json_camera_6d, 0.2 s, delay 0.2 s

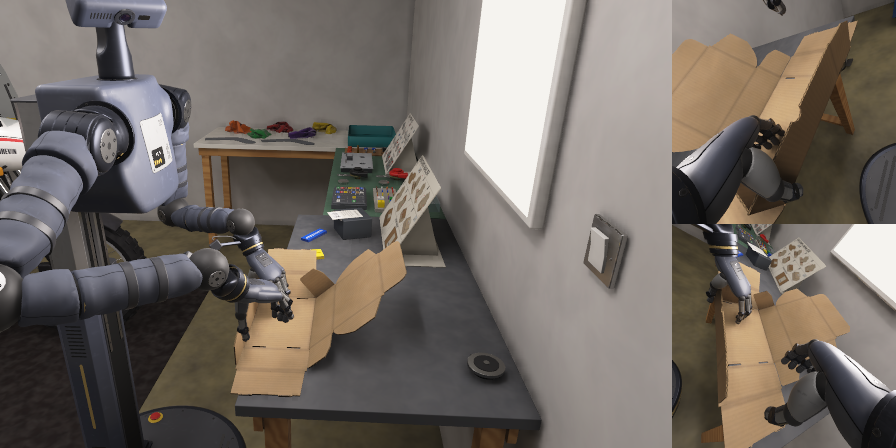R -154 208 994, 6 89 46, 65 -38 65, 69, tips 15 5 125, 21 89 125, 4 89 125, -12 90 122, -28 91 108. L -191 208 1272, -7 91 41, -79 -30 53, 75, tips 14 -4 125, 21 -99 125, 4 -89 124, -12 -88 121, -28 -90 109. Base. Camera 1487, 2 -93 -37
{"right": {"position": [-0.154, 0.208, 0.994], "rotation": [-0.754, -0.264, 0.602, 0.655, -0.380, 0.654], "gripper": 0.069, "thumb": [0.015, 0.005, 0.125], "index": [0.021, 0.089, 0.125], "middle": [0.004, 0.089, 0.125], "ring": [-0.012, 0.090, 0.122], "little": [-0.028, 0.091, 0.108]}, "left": {"position": [-0.191, 0.208, 1.272], "rotation": [-0.607, 0.288, -0.741, -0.792, -0.298, 0.533], "gripper": 0.075, "thumb": [0.014, -0.004, 0.125], "index": [0.021, -0.099, 0.125], "middle": [0.004, -0.089, 0.124], "ring": [-0.012, -0.088, 0.121], "little": [-0.028, -0.090, 0.109]}, "base": [0.000, 0.000, 0.000]}

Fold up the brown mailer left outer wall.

{"right": {"position": [-0.095, 0.247, 0.945], "rotation": [-0.874, -0.202, 0.443, 0.478, -0.533, 0.699], "gripper": 0.070, "thumb": [0.015, 0.004, 0.125], "index": [0.021, 0.090, 0.125], "middle": [0.004, 0.089, 0.125], "ring": [-0.012, 0.090, 0.122], "little": [-0.028, 0.091, 0.108]}, "left": {"position": [-0.193, 0.216, 1.278], "rotation": [-0.607, 0.282, -0.743, -0.788, -0.334, 0.517], "gripper": 0.047, "thumb": [0.016, -0.023, 0.124], "index": [0.020, -0.083, 0.127], "middle": [0.004, -0.083, 0.125], "ring": [-0.012, -0.085, 0.121], "little": [-0.027, -0.087, 0.109]}, "base": [0.000, 0.000, 0.000]}
